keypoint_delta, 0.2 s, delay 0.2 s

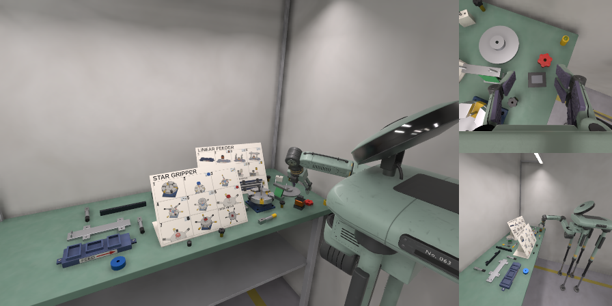R 393 592 1168, 35 83 42, 75 2 -66, 74. Base. Camera 1580, 1 33 94, 100 -3 0

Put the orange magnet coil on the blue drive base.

R501504504504498501505494503
